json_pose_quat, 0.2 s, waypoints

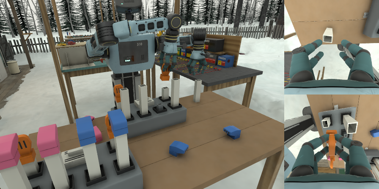R 396 73 281, -12 -8 -99, 99 -12 -11, 7, tips 19 -11 130, 19 13 131, -19 12 131, -19 -12 130. L 323 332 204, 1 0 -100, -3 -100 0, 45, tips 19 31 131, 19 -31 131, -19 -30 131, -19 30 131. Base. Camera 1124 -362 505, -85 34 -40, 39 92 -4
{"right": {"position": [0.396, 0.073, 0.281], "rotation": [0.011, -0.746, -0.662, 0.071], "gripper": 0.007, "thumb": [0.019, -0.011, 0.130], "index": [0.019, 0.013, 0.131], "middle": [-0.019, 0.012, 0.131], "ring": [-0.019, -0.012, 0.130]}, "left": {"position": [0.323, 0.332, 0.204], "rotation": [0.002, 1.000, -0.017, 0.003], "gripper": 0.045, "thumb": [0.019, 0.031, 0.131], "index": [0.019, -0.031, 0.131], "middle": [-0.019, -0.030, 0.131], "ring": [-0.019, 0.030, 0.131]}, "base": [0.000, 0.000, 0.000]}

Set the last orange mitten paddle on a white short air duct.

{"right": {"position": [0.366, 0.102, 0.231], "rotation": [0.010, -0.703, -0.706, 0.085], "gripper": 0.000, "thumb": [0.019, 0.009, 0.120], "index": [0.019, -0.018, 0.113], "middle": [-0.019, -0.018, 0.113], "ring": [-0.019, 0.016, 0.114]}, "left": {"position": [0.314, 0.348, 0.178], "rotation": [-0.002, 0.998, -0.065, 0.003], "gripper": 0.046}}
